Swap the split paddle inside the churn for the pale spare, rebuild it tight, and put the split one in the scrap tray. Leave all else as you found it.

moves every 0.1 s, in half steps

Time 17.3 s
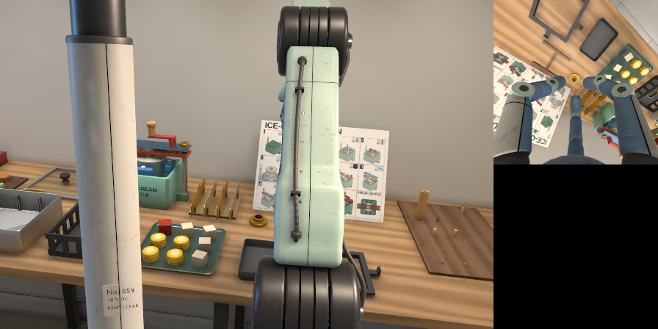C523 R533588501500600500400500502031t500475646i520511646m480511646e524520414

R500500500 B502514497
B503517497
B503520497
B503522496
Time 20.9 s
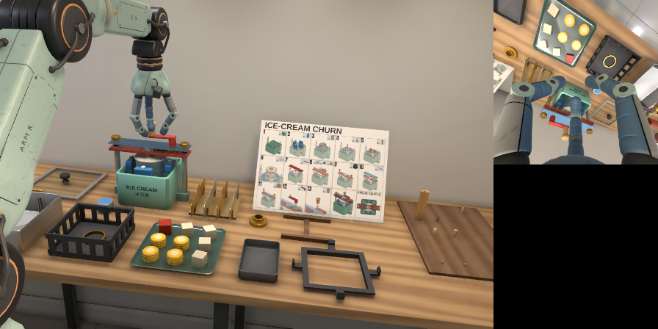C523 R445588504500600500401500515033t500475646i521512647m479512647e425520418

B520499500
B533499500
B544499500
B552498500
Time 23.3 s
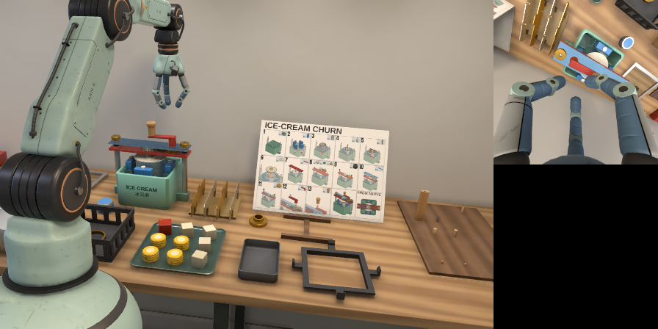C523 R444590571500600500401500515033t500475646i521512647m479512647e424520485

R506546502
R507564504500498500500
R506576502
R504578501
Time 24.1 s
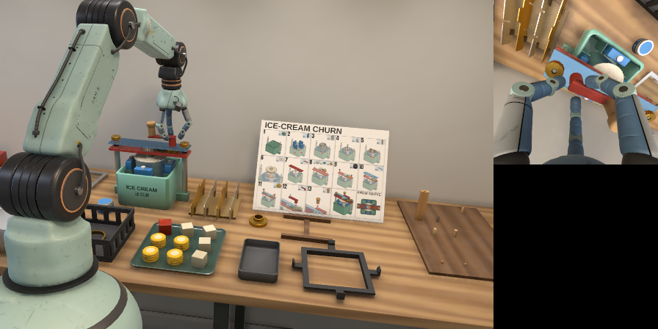C523 R446616571499600500401500514033t500475646i521512647m479512647e425525490

hold
R500502500
Rt500505501i494497500m506497500
Rt500511501i490495500m510495500
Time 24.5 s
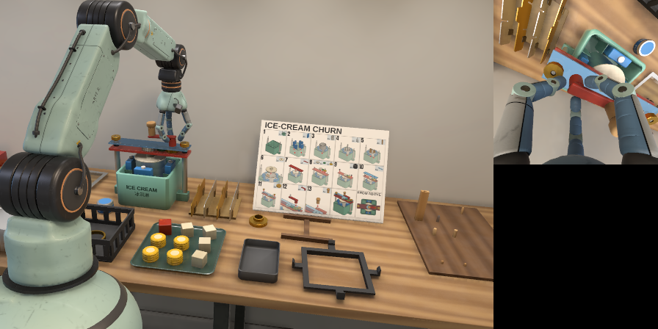C523 R446617571500600500401500514028t500477647i519511647m481511647e425525491

Rt500511500i495497500m505497500
Rt500506499i499499499m503498499
Rt500504497i492496496m507496496
Rt500509495i483491491m516491491
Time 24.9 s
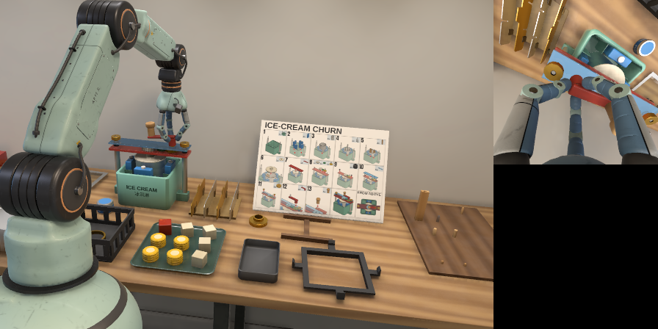C523 R446617571500600500401500514019t500484646i516509647m484509647e425525491

Rt500514492i476487486m523488486
R500500500t500515492i476487485m524488485
Ri476488486
hold
Ri476489486
Rm524489486
hold
R500498500
R500486500
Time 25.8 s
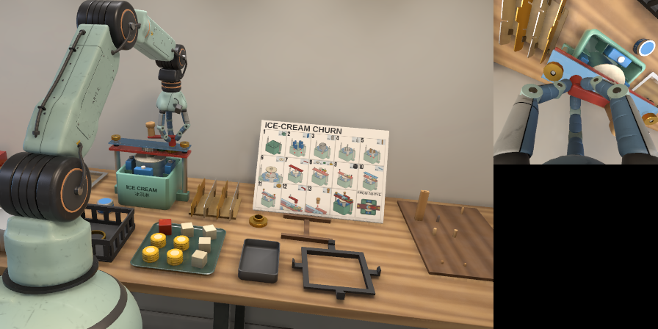C523 R446617571500600500401500514017t500485646i515508647m485508646e425525491

R500470500
R498450499
R495442496500504500500t500514493i476490485m525490485
R479456490500514500500
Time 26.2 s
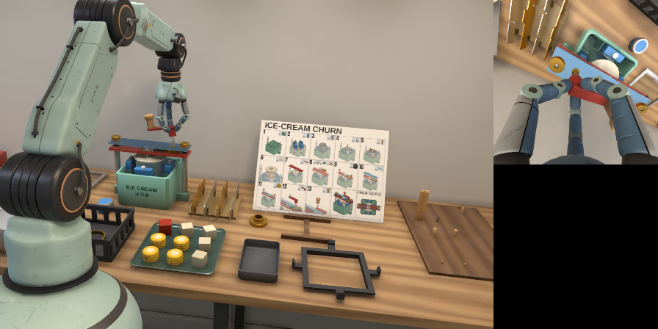C523 R445607571500600500401500515017t500485645i515508647m485508647e425522488

R461476484500524500500
R437498478500540500500
R418510469499552502500
R408512466500558503500
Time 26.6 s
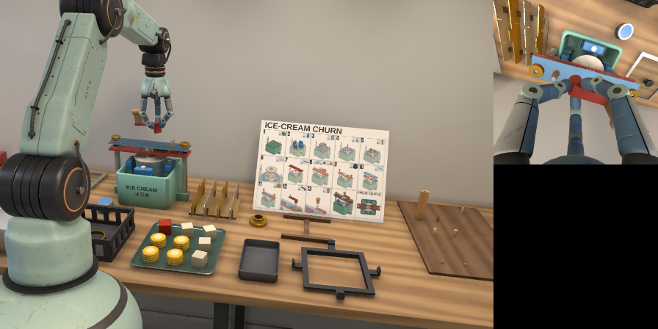C523 R435605567500600500407500538016t500486645i515509647m485508647e419517483

R405512463502562501500i476490486m525491486
R404514462500562500500
R404514462499562502500
R404514465500564503500
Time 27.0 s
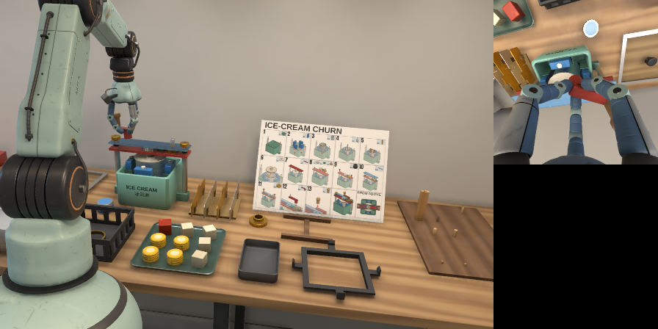C523 R411608558500600500438500579016t500486645i515509647m485509647e411512476

R407518464500562503500
R412528467500558503500
R426542473499550502500t500512494i475490485m525490485
R442566479499538502500
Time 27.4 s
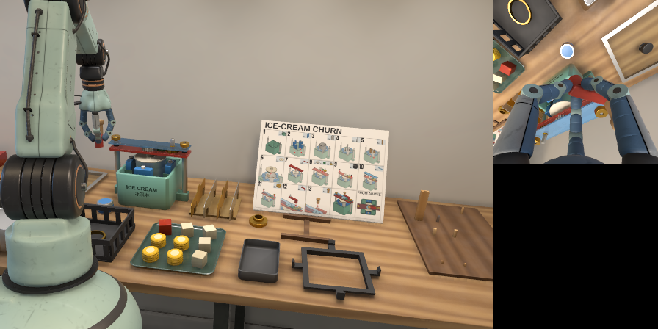C523 R392615550500600500478500597016t500486645i515509647m485509647e405511474

R455590485500530503500
R459606486502526501500
R462610486502524501500
R465602486502522501500
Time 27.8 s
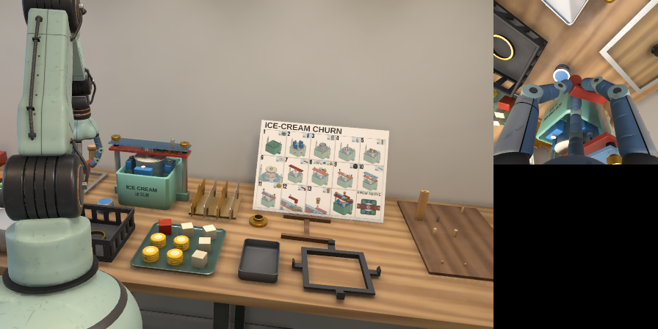C523 R382637547500600500498500600016t500486645i515509647m485509647e400517482

R469588489500520500500
R478560492499514502500
R488538495500508503500t500511495i474491485m526491485
R494516498502504501500
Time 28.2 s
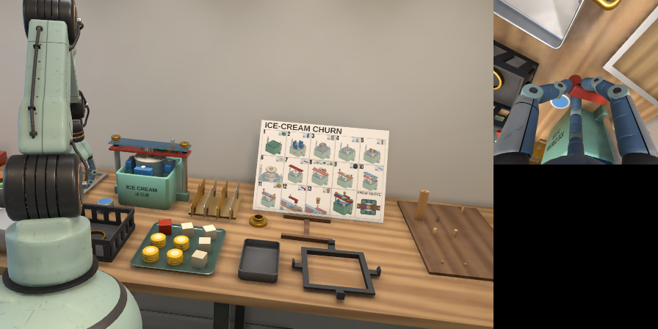C523 R377652545500600500510501600017t500486645i515509647m485509647e396524489

hold
hold
hold
R502512501497498500500
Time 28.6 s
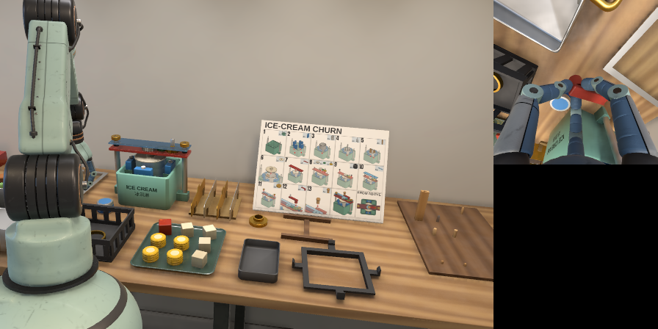C523 R377652545499600500510500599017t500486645i515509647m485509647e396524489

R502524501493498499500
R500538503489498498500
R499546504487498500500
R500542503489498501500t500510495i474491484m526491484
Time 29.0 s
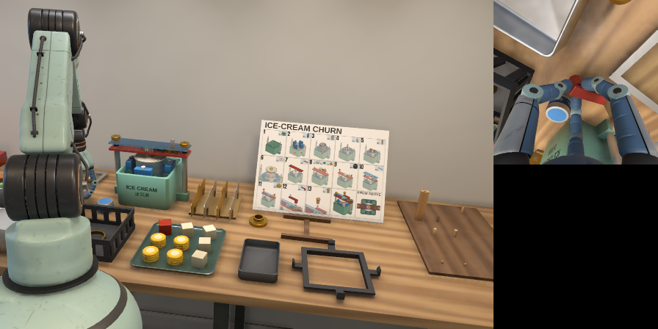C523 R377661545500600491509509599017t500486645i515509647m485509647e394531495

R502528501490498499500t500507497i480492489m520492489
R502514501t500502499i493498497m507498497
R499504502t500499500i501501500m499501500
R500502500t500497500i502502500m497502500
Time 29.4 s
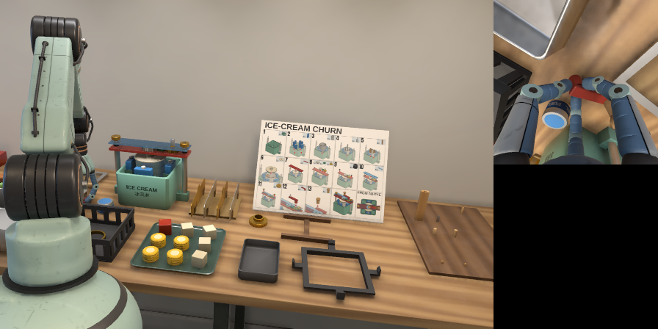C523 R377664545500599488508512599020t500485646i517510647m483510647e394535498

Rt500495500i504502500m496502500
Rt500490500i507504499m493504499
Rt500492501m495503500
Ri503501500
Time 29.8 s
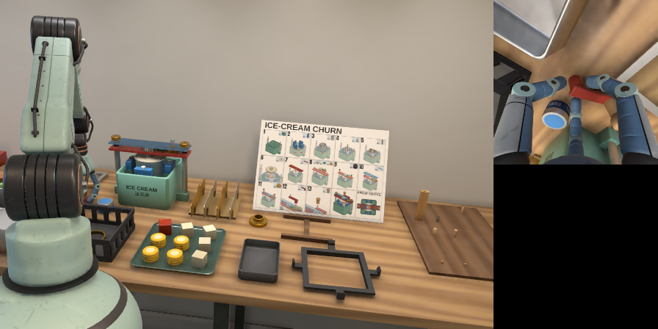C523 R377664545500599488508512599035t500476646i523514646m478513647e394535498

Rm499500500
R500498500t500499500
R500488500
R501474498
R507450501500502500500
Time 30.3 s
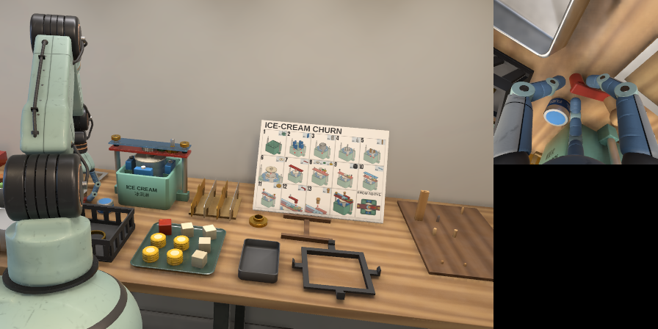C523 R377661545500599488508512599036t500474646i523513647m477513647e394534497

R515430505500506500500t500501500i498499499m502499499
R536418510502514501500i499500500m501500500
R555418516502520501500
R567414521503526500500
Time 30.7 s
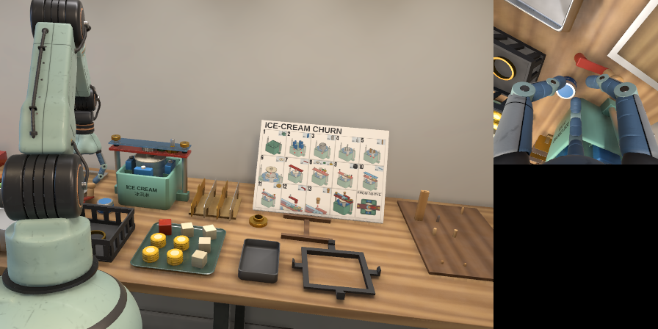C523 R385645548498599489517511598034t500475646i522513647m478513646e400524490

R570412520501528498500
R570412520501526498500
R571414522503526500500
R575422523504530498500
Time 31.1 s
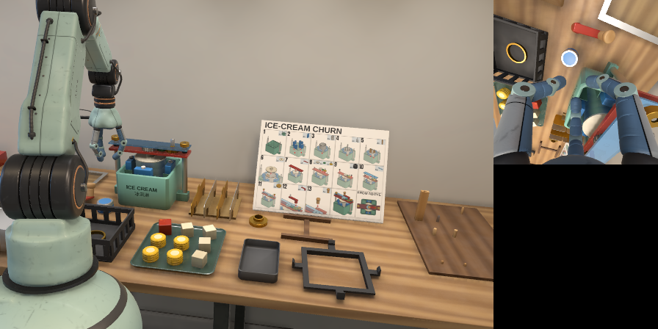C523 R400625552496600492537509592034t500475646i522513647m478513647e408517483

R584434525503532497500
R593454527503536497500
R599468530503538497500
R602476532503540497500
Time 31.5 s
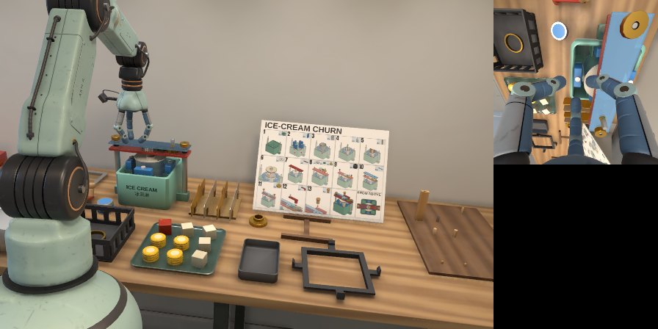C523 R420614558496600495561506579034t500475646i522513647m478513647e416516482

R602478532504540495500
R603480531504540495500
R600482531504538495500
R590488527504534495500
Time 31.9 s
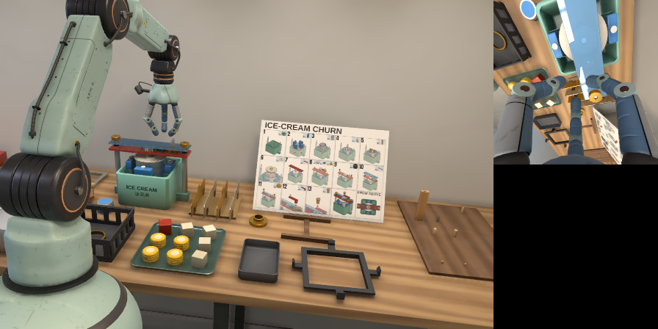C523 R443609565497600498582503558034t500475646i522513647m478513647e424520485

R577492524503530497500
R554496517503522497500
R531500511501512498500
R513498503501506498500
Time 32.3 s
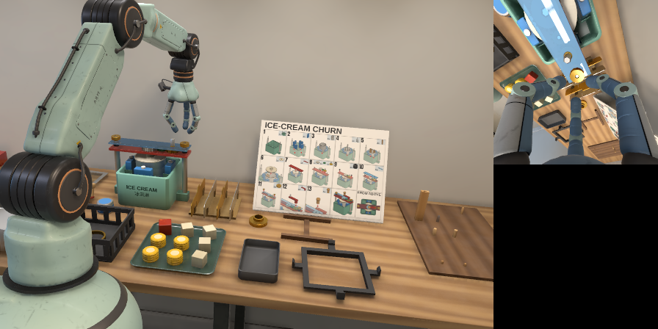C523 R455608569499600500590501543034t500475646i522513647m478513647e429524489

hold
hold
hold
R499512502
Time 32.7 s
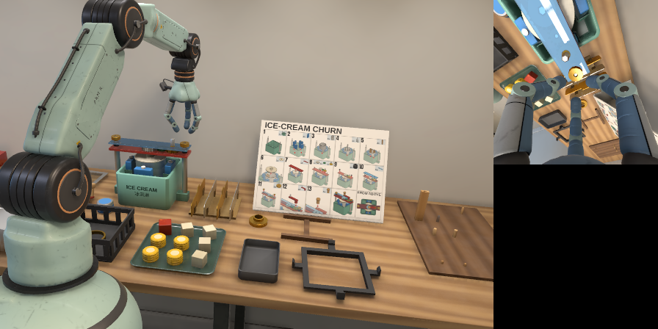C523 R456608569499600500591501542034t500475646i522513647m478513647e429524488

R499526502
R500542500
R500550500498498499500
R499542502
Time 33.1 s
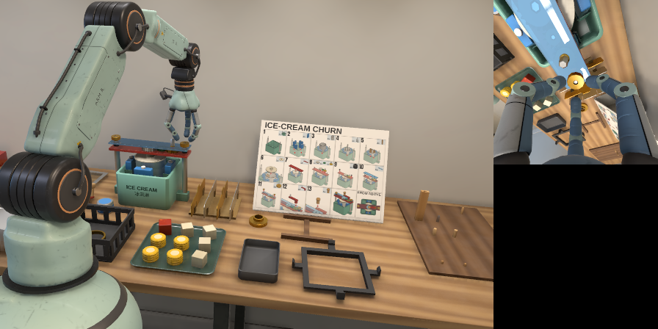C523 R456616569500600500591501543034t500475646i522513647m478513647e430526491

R499530502t500504500i495497500m504497500
R502516501
Rt500504500i495497500m504497500
R500500500t500501500i498499499m501499499
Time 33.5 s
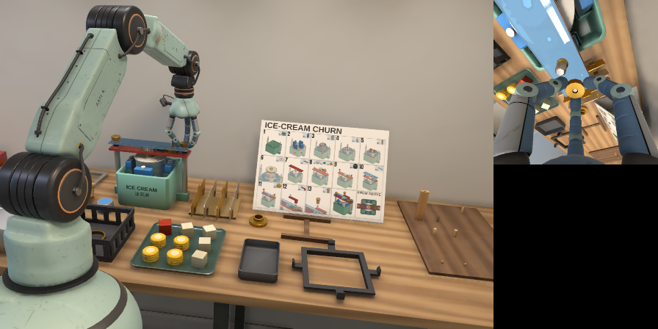C523 R456621570500600499590501543027t500478647i518511647m481511647e430527492

R500500500500494500500t500505498i493496497m506497497
R500500500500464500500t500509496i489493494m511494494
R500500500500434500500t500511495i486492492m514492493
R500498500500420500500i487492493
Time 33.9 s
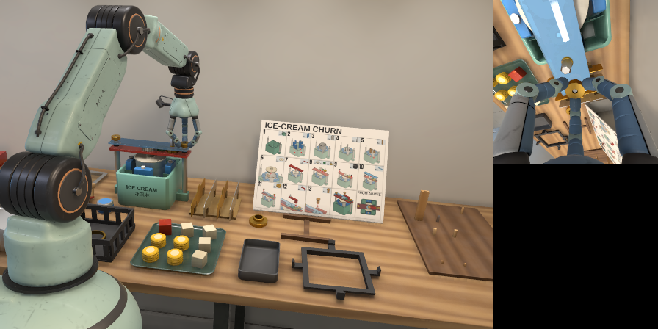C523 R456621570500600499576501565024t500480646i516510646m482509646e430527492

R501498498499420502500
R501498498499418502500i488492494
R500498500500424500500t500512495i486491493m515493493
R500498500500452500500t500513494i484490491m517492491
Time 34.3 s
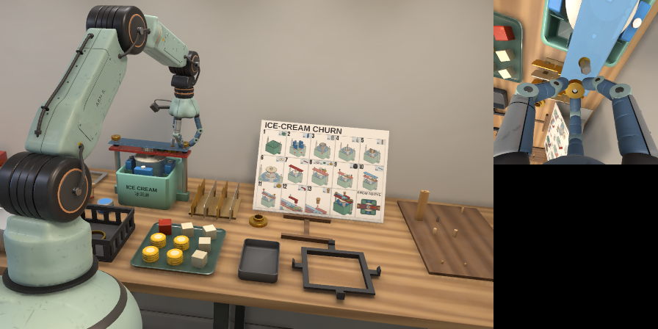C523 R455621570499600499532501595023t500480646i516509646m482509646e430527492

Rt500514494m518491491
R503498500500498500500
Rm517491491
Rt500510495i487493493m513493493
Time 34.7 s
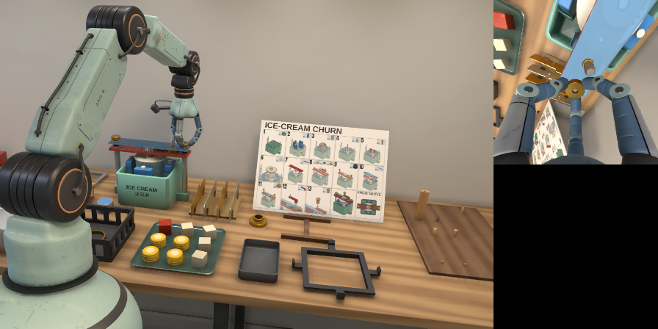C523 R456621569499600499519501598024t500480646i517509646m483510646e430527492

Rt500503499i495498498m504497498
Rt500499500i501501500m499500500
Rt500497500i502501500m497501500
Rm498501500
R500500500
hold
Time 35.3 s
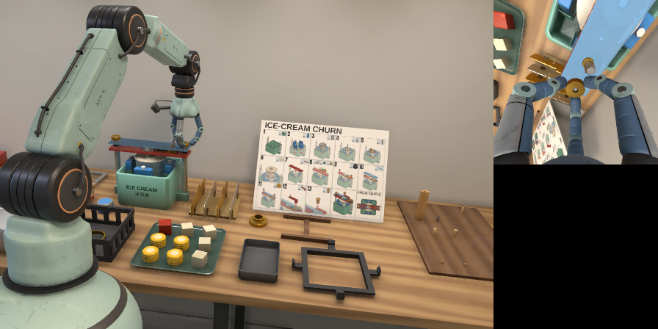C523 R456620569499600499519501598029t500477646i520510646m480511646e430527492

R500492500t500501500
R500484500t500505501i496498500m503499501
R500482500t500509501
R500484500t500504500i496498500m504498500
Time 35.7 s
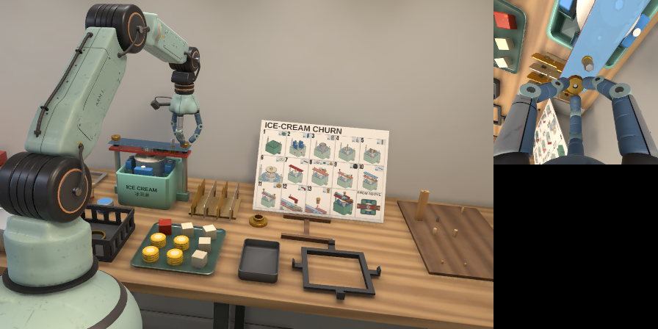C523 R456617570499600499519501598021t500483647i517509647m482510647e430527491

R500490500t500504500i495498500m505498500
Ri499500500m501500500
R500498500t500506498i495498497m505497497
R500498500500508500500t500501500i499499500m502498500
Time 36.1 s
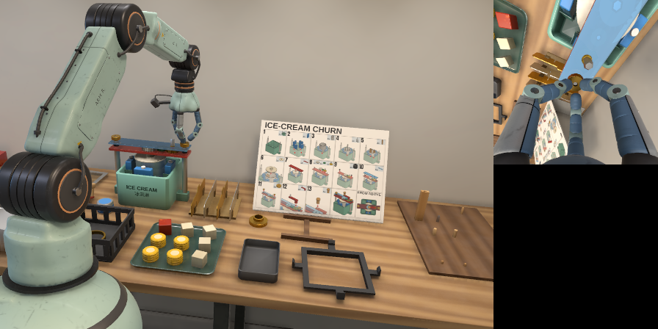C523 R456616570499600499520501598013t500487646i513507645m487508645e430526491

R500498500500548500500t500503498i495497498m505497498
R500500500500590500500t500506497i492495496m508495496
R500502500500612500500t500499501i501501501m500500501
R500500500501616498500
